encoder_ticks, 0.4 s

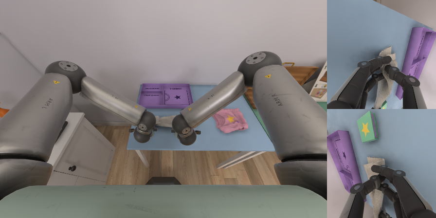R joints 97 11 -130 127 -70 -50 28, 461 -98 832, 59 0 -81, -80 1 -59, 0, tips 0 0 141, 23 -13 140, 0 11 151, -23 -13 140. L joints 93 15 -124 124 -73 -51 21, 471 85 829, 59 -1 -81, 81 -1 59, 5, tips 0 15 143, 23 12 140, 0 -8 148, -23 5 143. Torso joints 723. Base. Head 0 52. Camera 131 0 1443, 62 0 -79, 0 -100 0
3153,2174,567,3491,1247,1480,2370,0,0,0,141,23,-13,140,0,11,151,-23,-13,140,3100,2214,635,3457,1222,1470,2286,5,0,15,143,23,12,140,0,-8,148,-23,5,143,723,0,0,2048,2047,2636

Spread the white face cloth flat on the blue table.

3120,2137,547,3494,1199,1440,2451,0,0,14,131,23,-13,140,0,-15,139,-23,-13,140,3077,2182,619,3462,1176,1437,2365,0,0,-5,133,23,12,140,0,11,139,-23,13,139,723,0,0,2048,2047,2635
